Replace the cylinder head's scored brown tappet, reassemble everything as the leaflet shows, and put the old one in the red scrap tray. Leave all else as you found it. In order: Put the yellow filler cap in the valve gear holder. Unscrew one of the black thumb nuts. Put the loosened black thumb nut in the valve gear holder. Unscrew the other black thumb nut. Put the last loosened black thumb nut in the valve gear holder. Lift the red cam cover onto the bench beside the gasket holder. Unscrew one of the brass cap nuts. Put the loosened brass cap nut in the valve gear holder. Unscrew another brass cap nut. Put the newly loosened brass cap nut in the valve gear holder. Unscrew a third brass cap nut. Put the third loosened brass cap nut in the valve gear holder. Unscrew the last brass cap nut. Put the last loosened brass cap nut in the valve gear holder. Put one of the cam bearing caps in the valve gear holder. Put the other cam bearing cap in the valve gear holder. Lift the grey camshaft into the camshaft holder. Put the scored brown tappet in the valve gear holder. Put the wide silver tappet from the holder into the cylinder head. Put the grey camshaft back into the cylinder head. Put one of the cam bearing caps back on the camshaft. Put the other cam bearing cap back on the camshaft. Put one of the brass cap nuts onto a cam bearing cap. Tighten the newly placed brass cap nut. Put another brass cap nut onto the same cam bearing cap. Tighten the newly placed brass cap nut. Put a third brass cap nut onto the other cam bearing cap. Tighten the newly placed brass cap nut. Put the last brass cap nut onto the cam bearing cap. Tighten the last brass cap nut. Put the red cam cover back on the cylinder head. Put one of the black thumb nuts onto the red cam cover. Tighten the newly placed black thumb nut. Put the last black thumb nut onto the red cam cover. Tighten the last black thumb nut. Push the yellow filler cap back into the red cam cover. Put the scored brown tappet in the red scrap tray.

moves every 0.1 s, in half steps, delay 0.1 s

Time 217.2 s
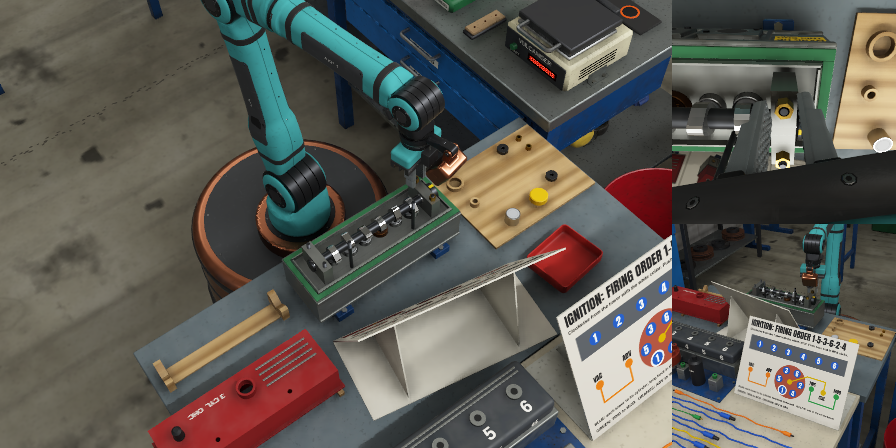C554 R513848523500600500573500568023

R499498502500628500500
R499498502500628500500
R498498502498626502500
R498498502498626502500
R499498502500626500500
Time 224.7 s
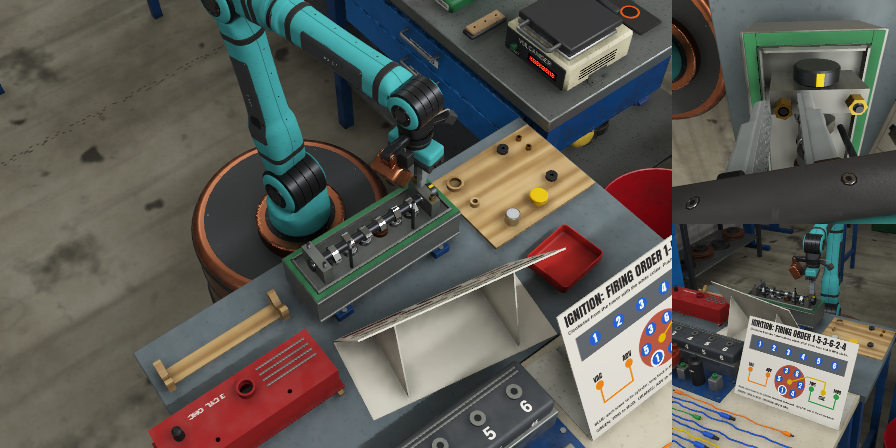C554 R513847523500600499557499418023

R499498502502628501500
R499498502502620501500
R500498502500582500500
R498498502500540500500
hold
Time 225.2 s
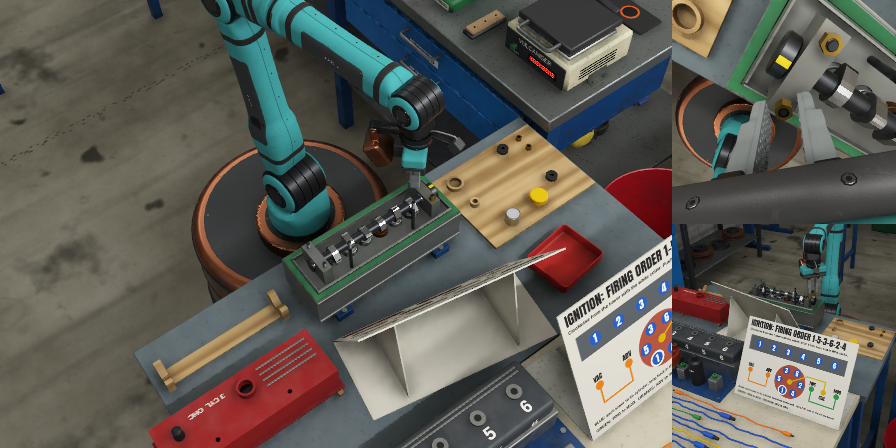C554 R513847523500600500475500403023

R498498501500500500477
hold
hold
hold
R498498501500494500500
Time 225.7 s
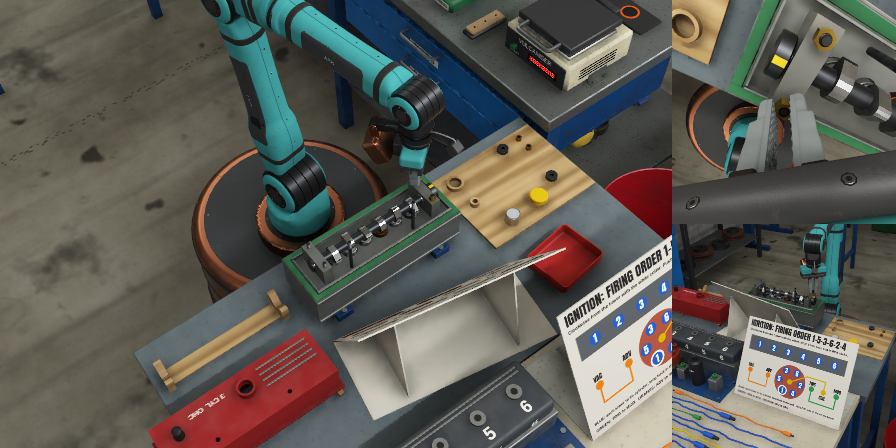C554 R513847523500600500474500403012

R498498501500456500500
R498498501500414500500
R498498500500386500500
R498498500500378500500
R500498502500376500500
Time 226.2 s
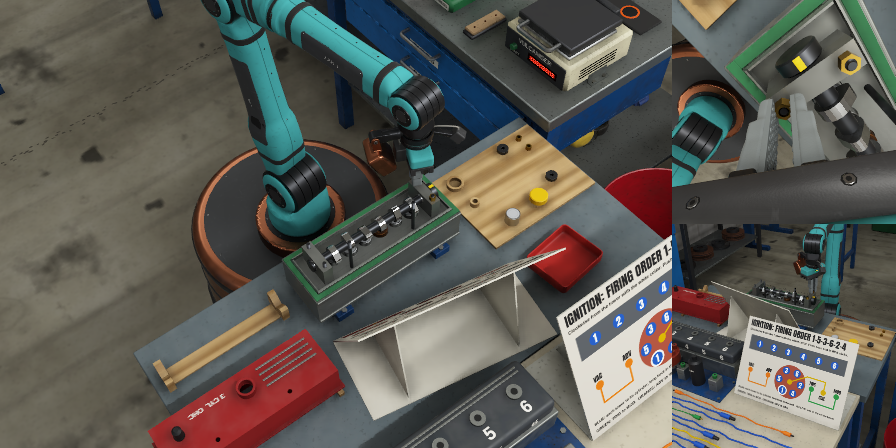C554 R513847523500600500526500404012

R499498502500376500500
R499498502500376500500
R499498501500376500500
R498498501500376500500
R498496501500376500500
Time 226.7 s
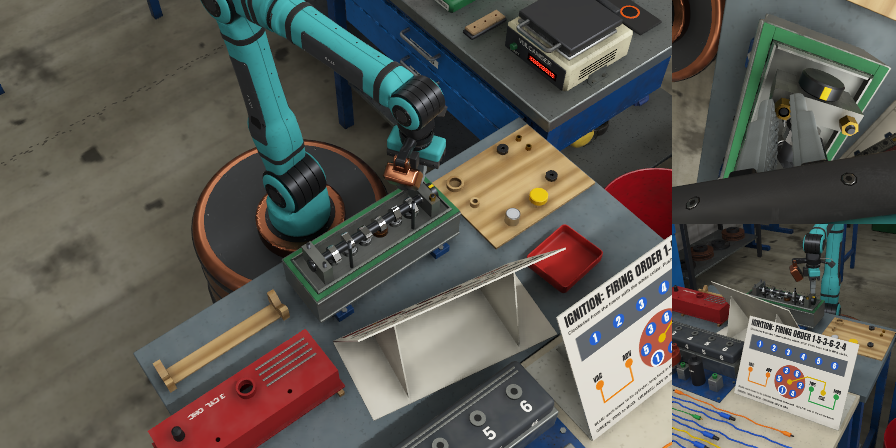C554 R513847523500600500595500469012

R498496500500376500500
R498496502500374500500
R498496502500374500500
R497496501500376500500
R499496502500376500500
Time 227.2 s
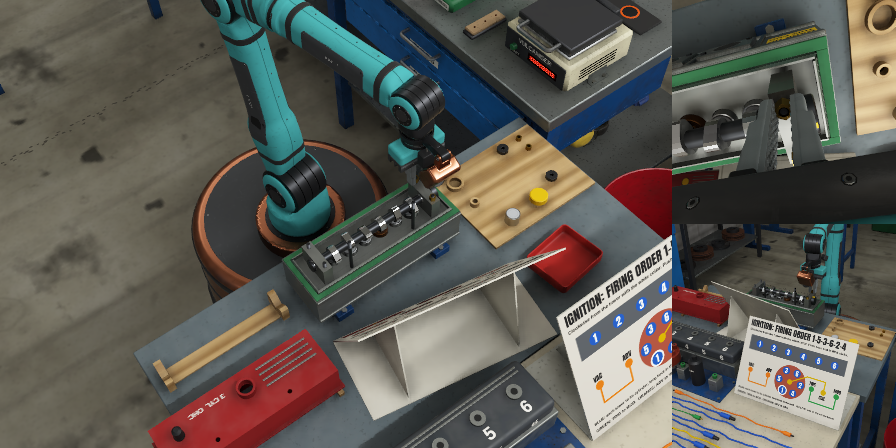C554 R513847523500600500578501562012

R499496501501376499500
R498496501502376499500
R498496501500376500500
R498496500500376500500
R498496500500376500500
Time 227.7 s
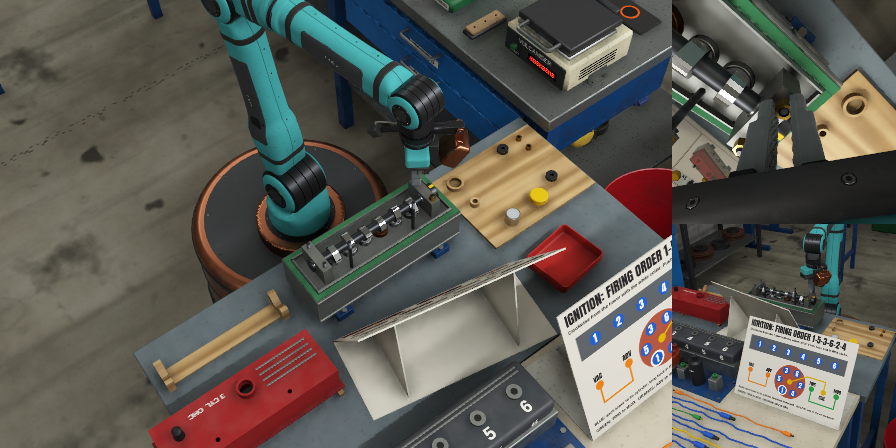C554 R513847523500600500482500598012

R498496502500376500500
R497496501500374500500
R497496501500374500500
R499496501500376500500
R498494501500376500500
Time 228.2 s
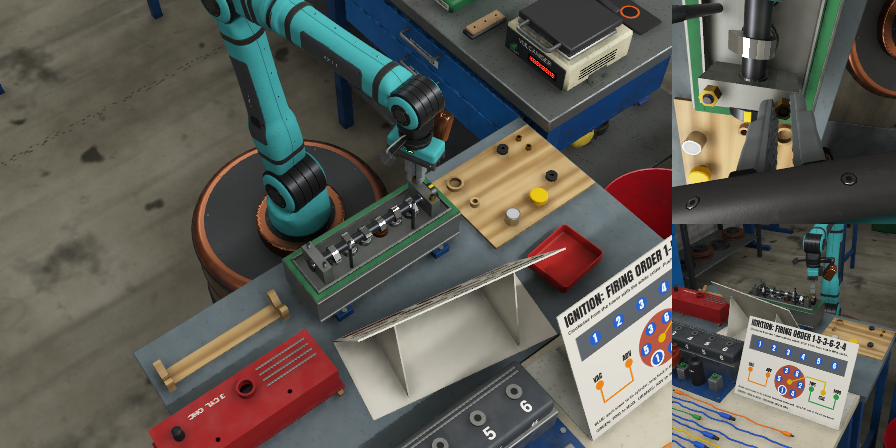C554 R513847523500600500412500547012

R498494501500382500500
R498496500500418502500
hold
hold
hold
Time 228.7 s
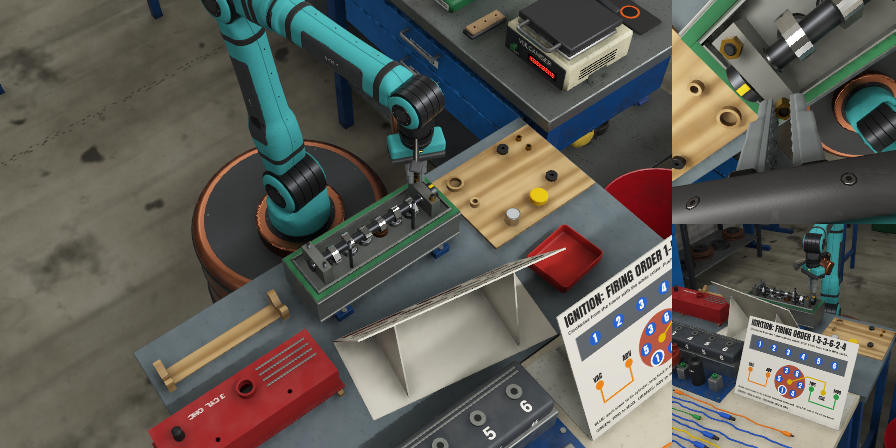C554 R513847523500600500401500484012

hold
hold
hold
R500500502
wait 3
R498482502
R498466502498502500500
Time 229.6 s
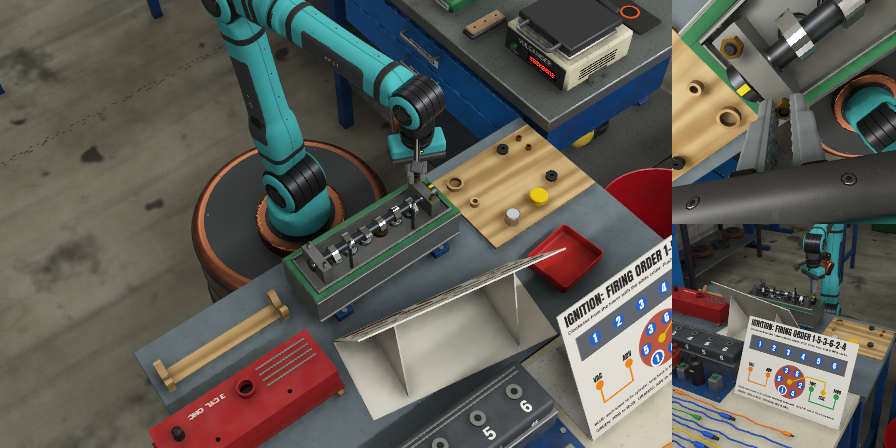C554 R513847523500600500401500484012

R499460504498512500500
R503466505500526500500
R507474505500536500500
R513478507500542500500
R518480512500542498500
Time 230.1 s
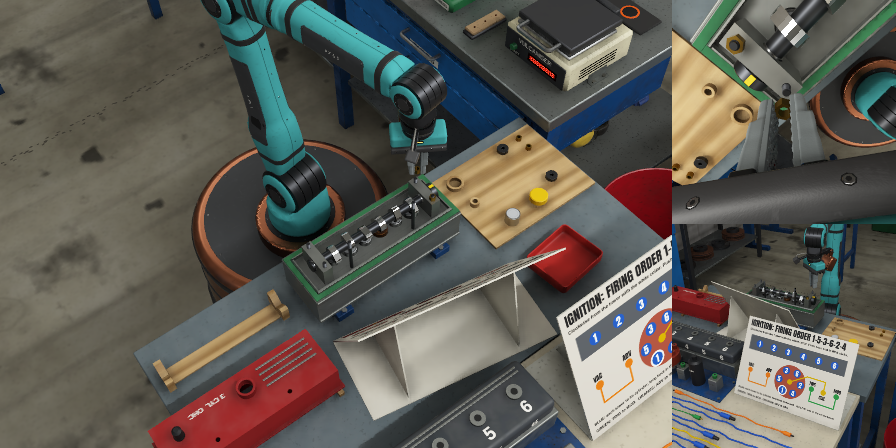C554 R515839524499600500400499504012

R523484517500544498500
R528488519500544498500
R534492520500544500500
R539494523500544500500
R542498524500544500500
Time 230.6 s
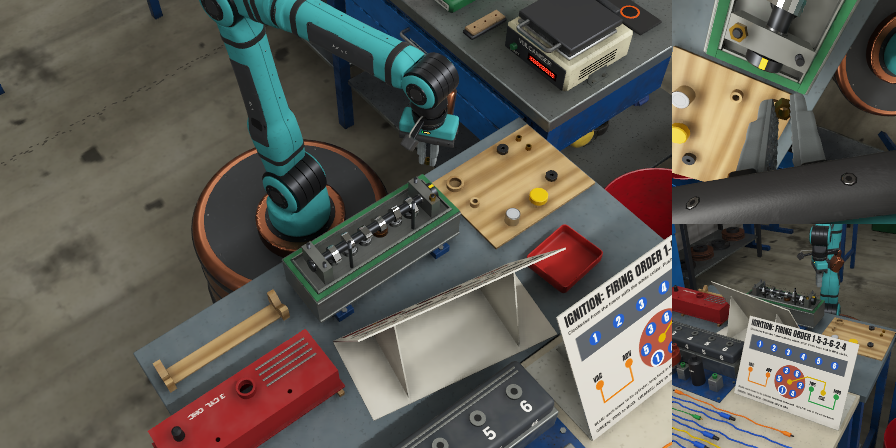C554 R521837527500600500406500535012

R544500527501544497500
R547504528501542497500
R551508530502542499500
R556512532500542500500
R557514534500544500500
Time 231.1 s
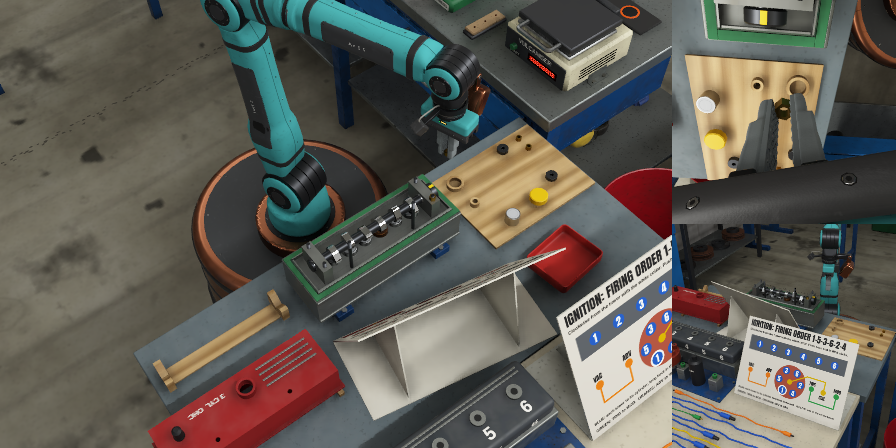C554 R533839534499600500426500568012

R558514534499544499500
R559516534501544499500
R562518535501544498500
R562522537501544498500
R562524537500544500500
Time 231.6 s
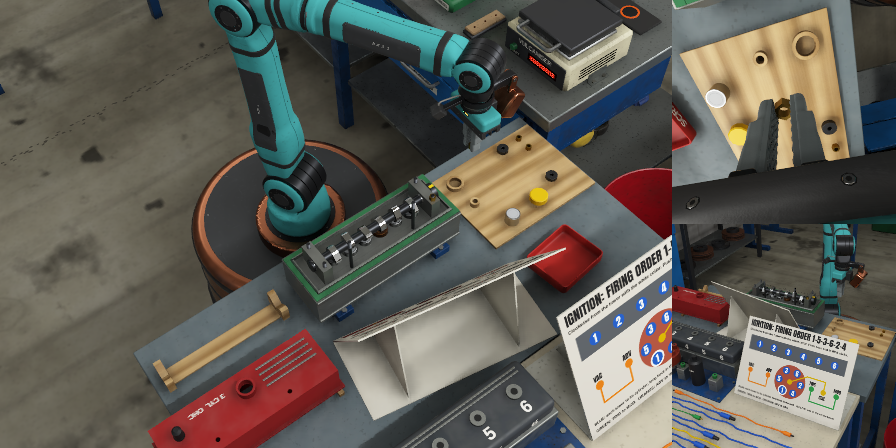C554 R546842541499600500451500587012

R562526536501544498500
R561526535501544498500
R562528534501542498500
R559530534500542500500
R559532534500544500500
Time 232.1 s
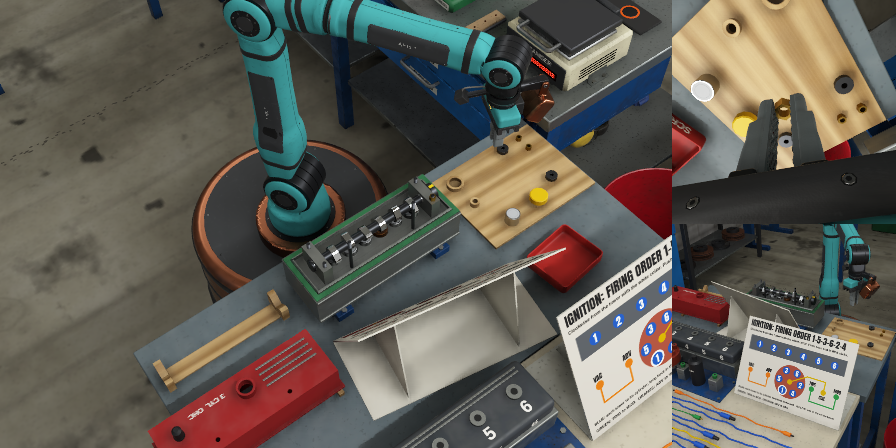C554 R561849549500600500484500599012

R558532534500544498500
R556532533500544498500
R552532531500544498500
R551532530500544500500
R547532527500544500500
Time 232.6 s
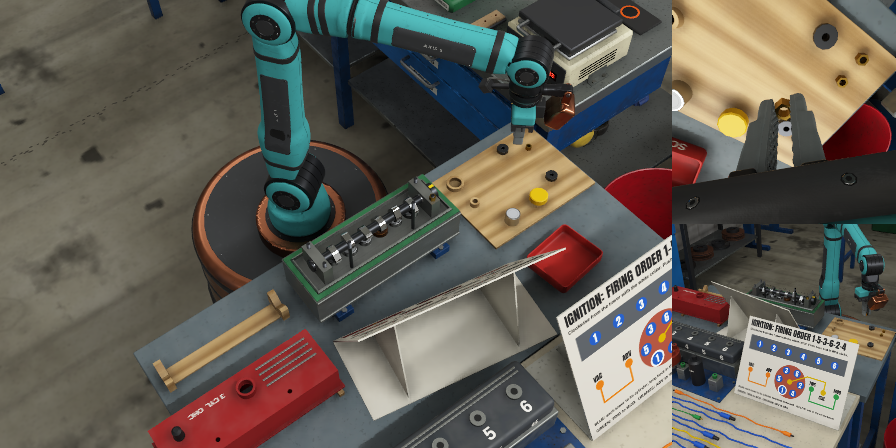C554 R574857556500600500519500598012

R545534525500544498500
R541534523499544498500
R536534520499544498500
R532532520500542500500
R526534518500542500500
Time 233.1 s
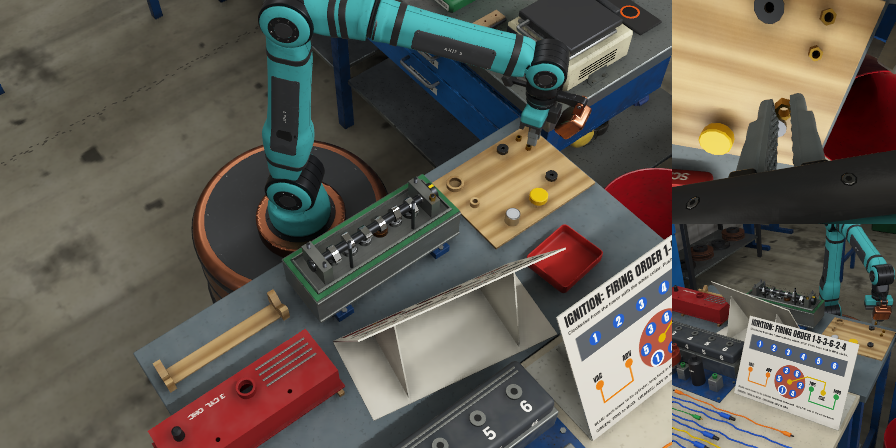C554 R585866562500600500555500584012

R521532515500544500500
R516532511500544497500
R512530508502542499500
R506524506500532500500
R500518503500524500500
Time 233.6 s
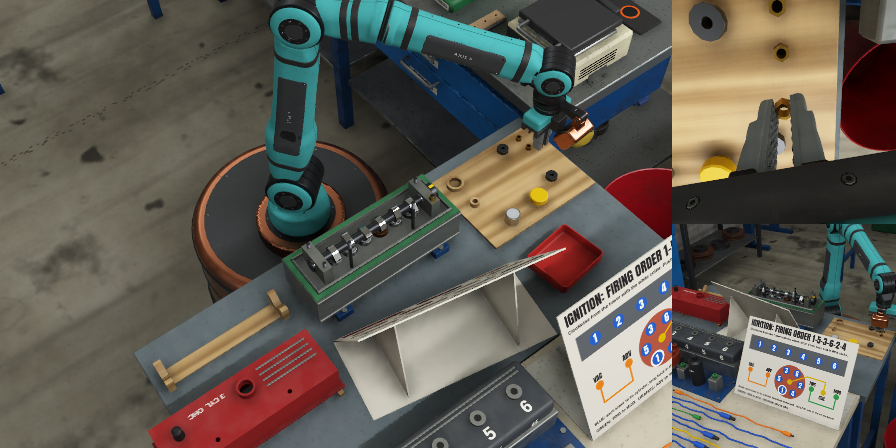C554 R589873564500600500577500563012

R499510502
R497502500
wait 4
R498496499
hold
hold
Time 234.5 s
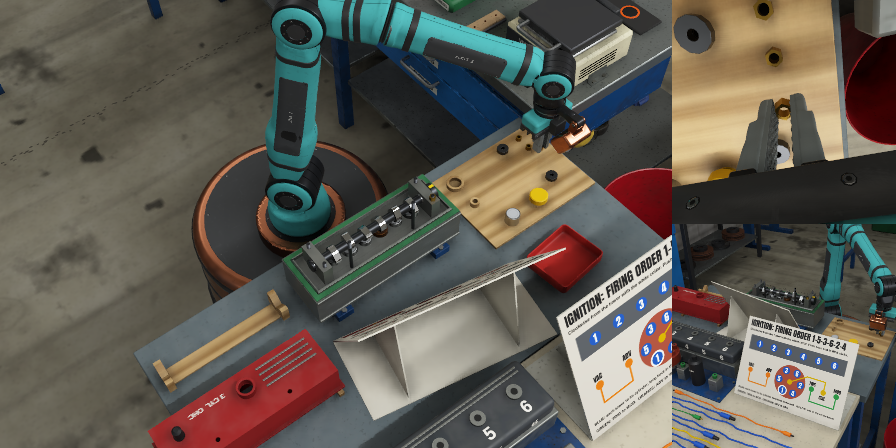C554 R589875564500600500582500557012

hold
R496510499
R496522499
R497532500
R497534500
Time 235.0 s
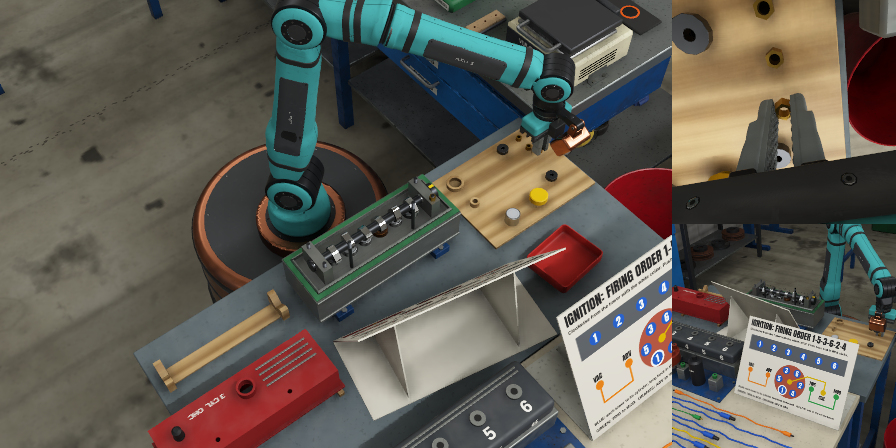C554 R589879564500600500582500557012

R497528500
R497520500
hold
hold
R497498500
hold
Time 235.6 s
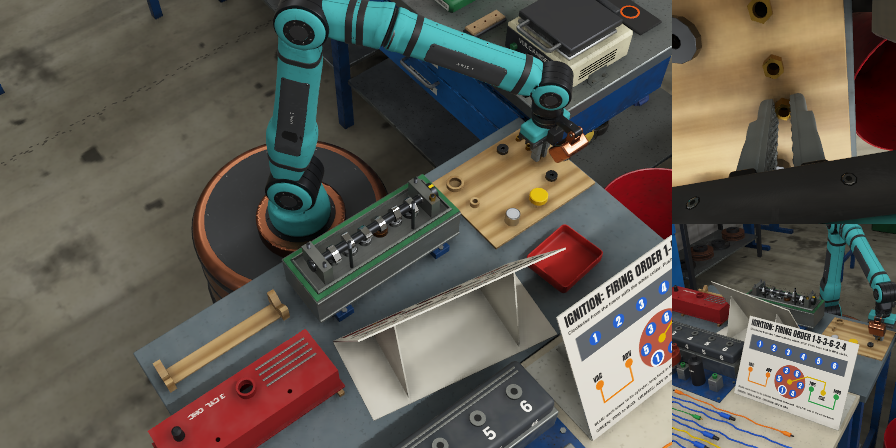C554 R589883564500600500582500557012

hold
hold
R497498500500500500515
R497498500500500500512
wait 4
R497482500500504500500
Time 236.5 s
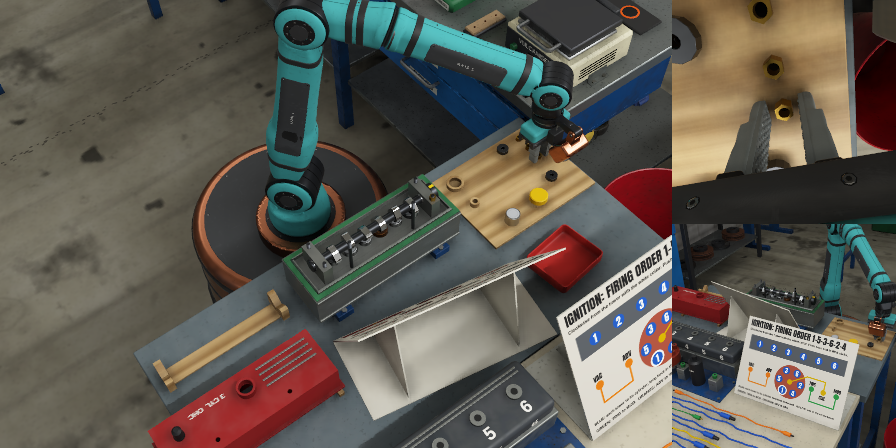C554 R589883564500600500582500557024

R497468500500508500500
R494456498500520500500
R488454492500532500500
R481450486500542500500
R472448480500546500500
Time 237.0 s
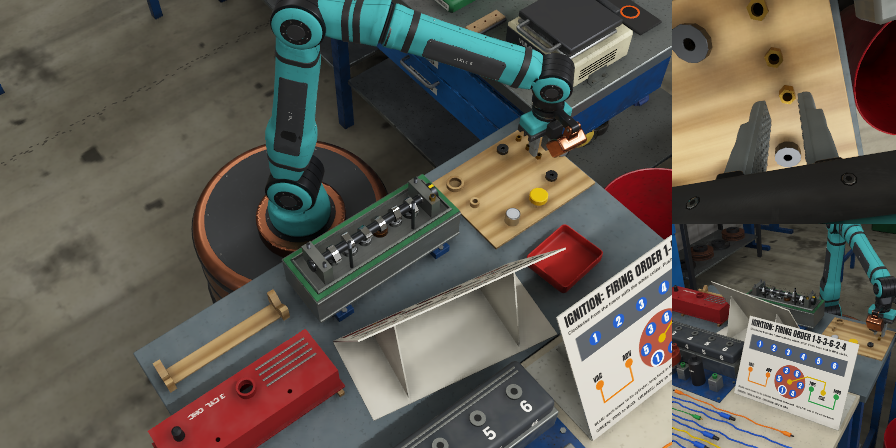C554 R588876563500600500589500545024

R463446474500546500500
R454446468500546500500
R448444462500546500500
R444442457498546500504
R438444453498544500500
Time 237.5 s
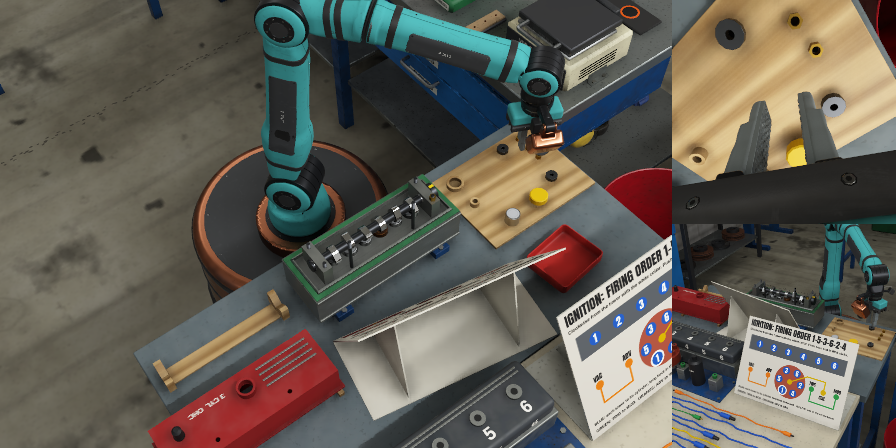C554 R579864556500600500600500510024

R433444450500544500500
R429444447500544500497
R427444446500546502500
R424446443498546502500
R423448442499546502500
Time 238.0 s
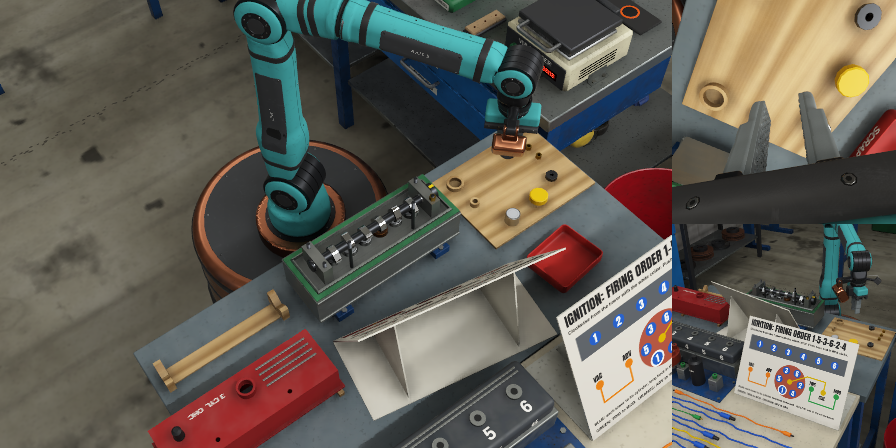C554 R562851543500600500595500470025

R423452440500544500500
R423454440500544500500
R421458442500546500500
R423462442498546501500
R424466445498546501500
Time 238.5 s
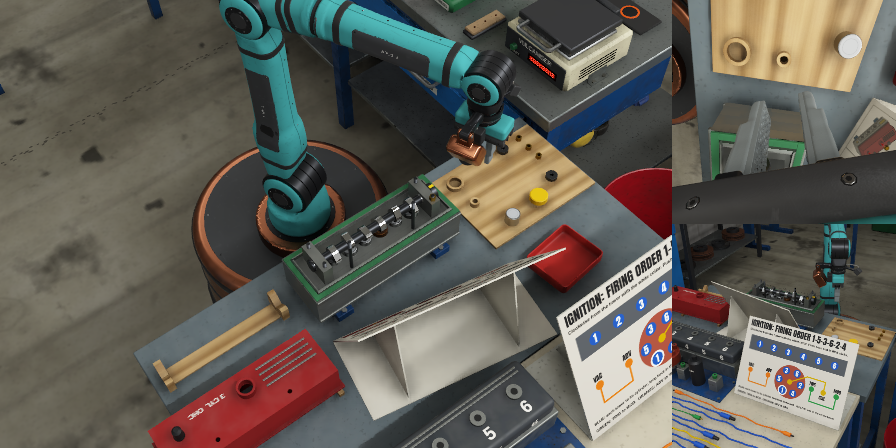C554 R545841530501600501579500438025

R428470447498544501500
R433476450499544501500
R438480452499544501500
R443486456499546502500
R447492460499546502500
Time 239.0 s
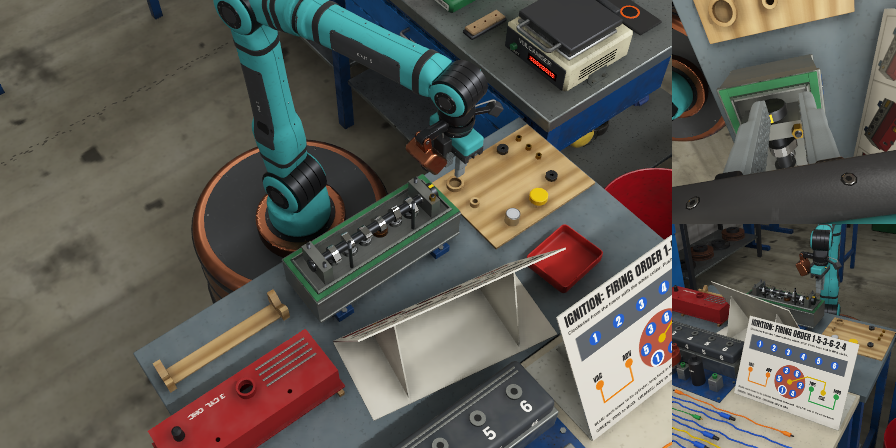C554 R531836519500600500555500417025

R454500468500546500500
R461508471500546500500
R470514479500546500500
R478520484499542502500
R485522492500534502500
